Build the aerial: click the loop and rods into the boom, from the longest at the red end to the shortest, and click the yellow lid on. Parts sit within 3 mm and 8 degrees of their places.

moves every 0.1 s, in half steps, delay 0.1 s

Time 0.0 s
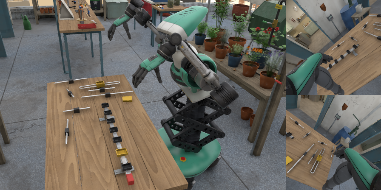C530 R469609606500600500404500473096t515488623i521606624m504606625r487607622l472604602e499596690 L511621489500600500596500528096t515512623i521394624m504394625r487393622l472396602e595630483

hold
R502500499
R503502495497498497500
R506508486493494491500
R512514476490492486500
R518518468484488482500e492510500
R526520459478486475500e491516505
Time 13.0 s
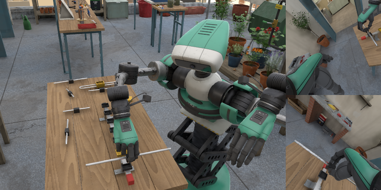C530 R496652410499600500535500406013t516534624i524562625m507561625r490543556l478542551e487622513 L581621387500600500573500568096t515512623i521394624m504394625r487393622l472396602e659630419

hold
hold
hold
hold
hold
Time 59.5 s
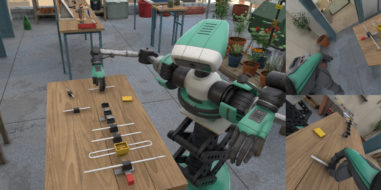C530 R443677578500600500532500405013t515532624i524559626m506560625r490540562l479539556e507644625 L581621388500600500573500568096t515512623i521394624m504394625r487393622l472396602e659630420

R527450409499498498500r500500497l500500498
R531462389t502520493r500500497l500500498
R535470380
R534474378r500501498l500501498
R534476378
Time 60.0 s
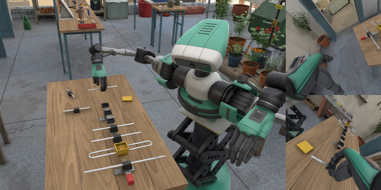C530 R451666551500600501533501405013t514532624i524559626m506560625r491540558l479540553e499640620 L581621387500600500573500568096t515512623i521394624m504394625r487393622l472396602e659630420

R536478378
R537478380r499501499l500501499
R534478378
R534476378
R536476378r500501499
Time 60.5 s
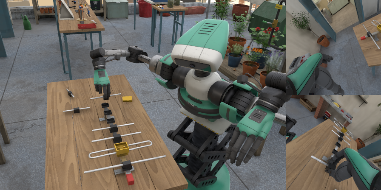C530 R460660518501600501533501405013t514532624i524559626m506560625r490542557l478542551e485634607 L581621388500600500573500568096t515512623i521394624m504394625r487393622l472396602e659630420

R535478380496500501500e450470425
R532478385e458468423 Le500502500
R527480405e466470431
R521488428
R510488456
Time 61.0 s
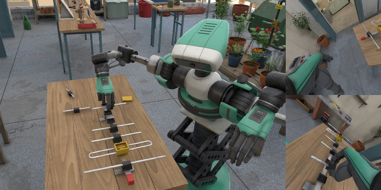C530 R468655489501600500533500406013t514532624i524559626m506560625r490542556l478542551e474627587 L581622387500600500573500568096t515512623i521394624m504394625r487393622l472396602e659630419

R507494479
R502498493
hold
hold
R500500500
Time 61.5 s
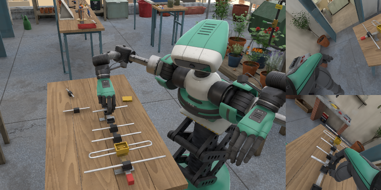C530 R469654484500600500533500405013t514532624i524559626m506560625r490542556l478542551e473627585 L581621388500600500573500568096t515512623i521394624m504394625r487393622l472396602e659630419

hold
hold
R500508500500502500500
R499518498501504498500
R498526499501506498500
R498532499501508498500
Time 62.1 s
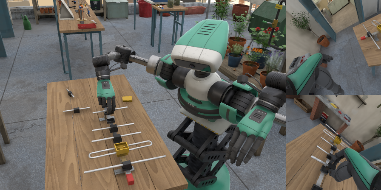C530 R469656484501600500531500405013t514532624i524559626m506560625r490542556l478542551e473628585 L581621387500600500573500568096t515512623i521394624m504394625r487393622l472396602e659630419

R499530498
R499526498500504500500
R500520500
R500516500
R500514500
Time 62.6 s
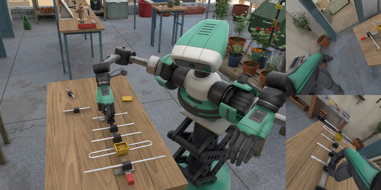C530 R469664484502600501527500404013t514532624i524559626m506560625r490542556l478542551e473630586 L581621387500600500573500568096t515512623i521394624m504394625r487393622l472396602e659630419

R500514500
R501512502
R501508502
hold
R500506500
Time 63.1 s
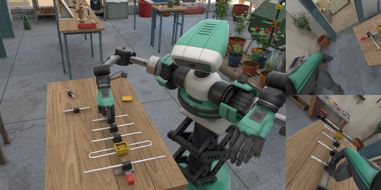C530 R469666484502600500527500404013t514532624i524559626m506560625r490542556l478542551e473630587 L581621388500600500573500568096t515512623i521394624m504394625r487393622l472396602e659630419

hold
hold
R501508502t503525490i497485494m499489495
R501510502t506542478i495476489m499480490r500500501
R500516500t509552464i494470483m499474484
R500522500i494470483r500501500
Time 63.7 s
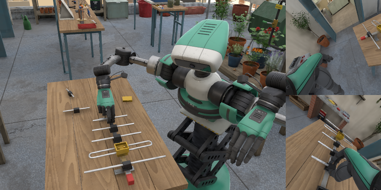C530 R469666484502600500527499404011t514532624i525558625m504560624r490542557l478542551e473631587 L581621388500600500573500568096t515512623i521394624m504394625r487393622l472396602e659630419

R501528502t510553463i493470483m500473484
R498532501m499473484
R498536501r500500499
hold
R498526501
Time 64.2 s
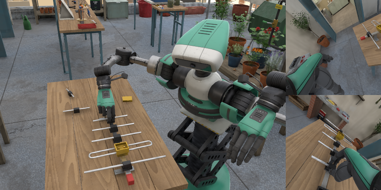C530 R469667484501600499526498404011t514533623i524558625m506559624r490543556l478542551e473631587 L582621388500600500573500568096t515512623i521394624m504394625r487393622l472396602e659630419

R498514501
R498504501
R501494502
R501492502
hold
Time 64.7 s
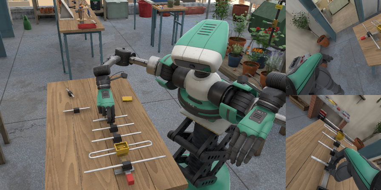C530 R469666484502600501527500404011t514533624i524558625m506559624r490543556l478542551e473631587 L581621387500600500573500568096t515512623i521394624m504394625r487393622l472396602e659630419

hold
hold
R500496500t507545475i495477489m498479489
R500498500t502517495i498492497m499492497
Rt500499500i499500500m499500500
Ri499501500m499501500
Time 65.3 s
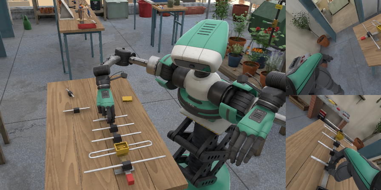C530 R469666484502600500527500404013t514531624i524559626m506560625r490543556l478542551e473631587 L581621388500600500573500568096t515512623i521394624m504394625r487393622l472396602e659630419

Rt500499499i500502499m500502499
R501498502t500499499i500502499m500502499
R501488502t500495500i500506500m500505500r500499501l500499501e501488498
R497474503t500492500i500510500m500511500r500498504l500499504
R483454515t501494501m500508501l500499503
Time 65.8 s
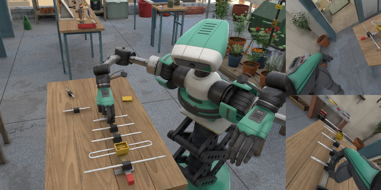C530 R469663484502600500527500404026t514526624i524566625m506567625r490542558l478541552e473629587 L581621388500600500573500568096t515512623i521394624m504394625r487393622l472396602e659629420

R464448529t501498500i500503500m500503500r500499507l501499505
R441460541500498500500t501497500i500504500m500502500l501499504
R426482554t500498500l501499504
R419500560500498500500r500500502
R417510561501496502500r500500502
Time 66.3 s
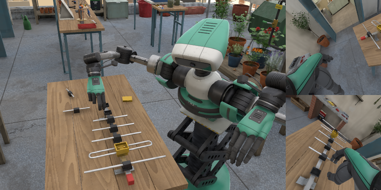C530 R453655496502600500528499404037t515521624i524573625m506573625r490541565l479539559e475629590 L581621388500600500573500568096t515512623i521394624m504394625r487393622l472396602e659629420

R419516560l500500501
R419516560501496502500
R421516559
R421516559501496502500e496498495
R422520557e495494489
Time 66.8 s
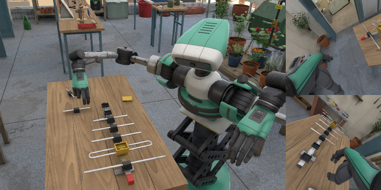C530 R431660512501600500532499405037t515521624i524573625m506573625r490541566l479539559e475631591 L581621388500600500573500568096t515512623i521394624m504394625r487393622l472396602e659629420

R426524554501498502500
R442530543501498502500
R462534529
R481526514
R495516504
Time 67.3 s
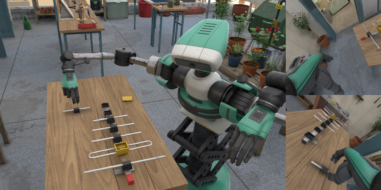C530 R417667522500600499533499406037t515521624i524573625m506573625r490541566l479539559e474632588 L581621388500600500573500568096t515512623i521394624m504394625r487393622l472396602e659630420

hold
R500502500
hold
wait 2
R502508499
R502520499t500502500i500498500m500498500
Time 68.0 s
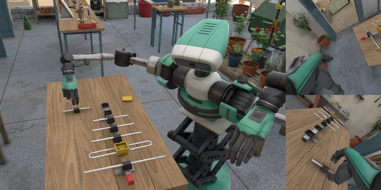C530 R417669522500600500533500406037t515521624i524573625m506573625r490541566l479539559e474633588 L581621387500600500573500568096t515512623i521394624m504394625r487393622l472396602e659630420

R502534499t500504500i500496500m500496500
R501542498t500504500
R501542498t500504500i500496500m500496500
R502536499502500501500t500503500i500496500m500496500
R502524499t500503500i500496500m500496500
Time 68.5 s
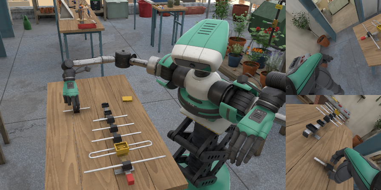C530 R417679522500600501533501406027t515526624i524568625m506567625r490541566l479539559e474635589 L581621387500600500573500568096t515512623i521394624m504394625r487393622l472396602e659630420

R500514500500500500500t500503500i500496500m500496500
R500506500t500504500i500496500m500496500
Ri500496500m500496500
Rt500504500i500496500m500496500
Rt500504500i500496500m500496500
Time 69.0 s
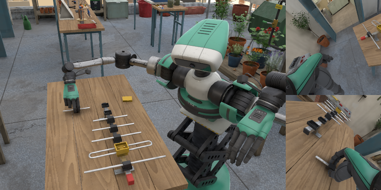C530 R418681522500600501533501406017t515530624i524562625m506562625r490541566l479539559e474636589 L581621387500600500573500568096t515512623i521394624m504394625r487393622l472396602e659630420

Rt500499500i500495500m500496500
Rt500504499i499498499m500499499
R500498500t501513496i498496498m500496497r500500497l500500498
R500488500t502522492i498493497m499493496l501500497
R506472498t502521493i498491497m499492497
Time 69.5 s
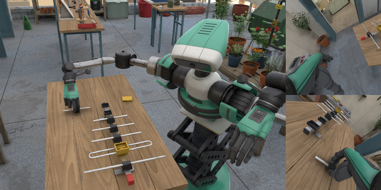C530 R418680522500600501533501406013t515532624i523561625m506560624r490541564l479539558e474636589 L581621388500600500573500568096t515512623i521394624m504394625r487393622l472396602e659630420

R521452492m499491496r500500497l501501497
R539438483i499490497m500490496
R558438476r500500497l500500498
R570444468r500500497l500500498e513486525
R577452464
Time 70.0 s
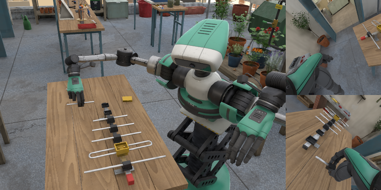C530 R429666516499600501533501406013t515533624i524560625m507560625r491541560l479540554e476633594 L581621388500600500573500568096t515512623i521394624m504394625r487393622l472396602e659630419

R581458463r500501497l500501498
R583460464498500499500
R583460462
R583462462r499501498l500501499
R582468465499502498500
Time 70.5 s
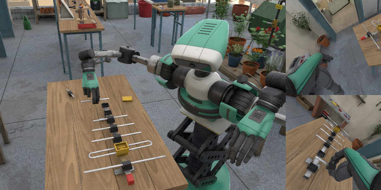C530 R452655506499600500533500405013t515533624i524560625m507560625r490542557l479541552e478631597 L581621388500600500573500568096t515512623i521394624m504394625r487393622l472396602e659630419

R569478470
R552490477
R527500486
R509506495
R502506499
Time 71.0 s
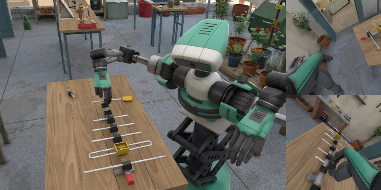C530 R463653501500600500532500405013t515533624i524560625m507560625r490542556l478542551e478631596 L581621387500600500573500568096t515512623i521394624m504394625r487393622l472396602e659630419

hold
hold
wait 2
R500508500500498500500
R500518500499498498500
R500528500
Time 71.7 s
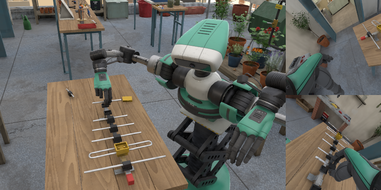C530 R463655501500600500533500405013t515533624i524560625m507560625r490542556l478542551e478632597 L581621388500600500573500568096t515512623i521394624m504394625r487393622l472396602e659630420

R500534500499498498500
R501532502499498498500
R501528502
R500520500
R500516500
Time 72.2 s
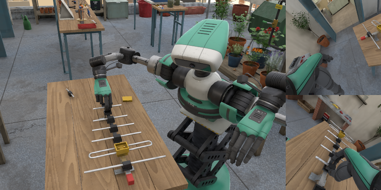C530 R463663501502600500533499406013t515533624i524560625m507560625r490542556l478542551e479634598 L581621388500600500573500568096t515512623i521394624m504394625r487393622l472396602e659630419

R500514500
R500514500
R500512500
R501510502
hold
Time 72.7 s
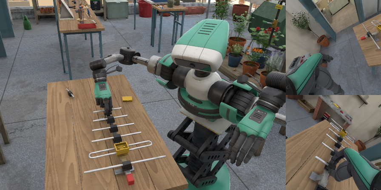C530 R463666500502600499534499406013t515533624i524560625m507560625r490542556l478542551e479634599 L581621388500600500573500568096t515512623i521394624m504394625r487393622l472396602e659630420

hold
R500508500t503524491i498487495m499487494r500501500
R500510500t506540478i496478490m498479489r500501501
R501516502t509551465i494472485m498473483
R499522502t509551464
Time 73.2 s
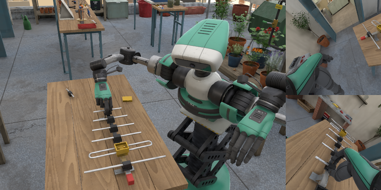C530 R463666500502600499533498406011t515533624i526559625m507560624r490543557l478542551e479634599 L581621388500600500573500568096t515512623i521394624m504394625r487393622l472396602e659630420

R501528502t509552464i492472485m497472483r500500499
R499532502t509552463
R499536502e502500506
Re501498502
R498526501
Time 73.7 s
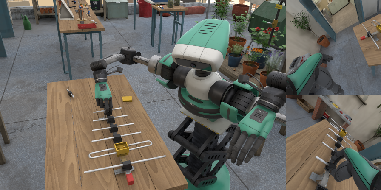C530 R464667500501600498533497406011t514534623i524559625m507560624r490543556l478542551e479633599 L582621388500600500573500568096t515512623i521394624m504394625r487393622l472396602e659630420

R498516501
R499504502
R501494502
R501494502
hold
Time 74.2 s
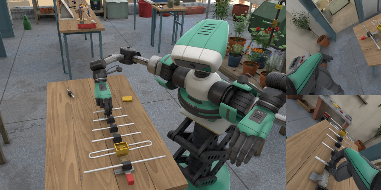C530 R464666500502600499533499406011t514534623i524559625m507560624r490543556l478542551e479634599 L581621387500600500573500568096t515512623i521394624m504394625r487393622l472396602e659630419

R501494502
hold
Rt507543475i495478490m498478488
R500496500t502516495i498492498m499492497
R501498502t500499500i499501500m500501500
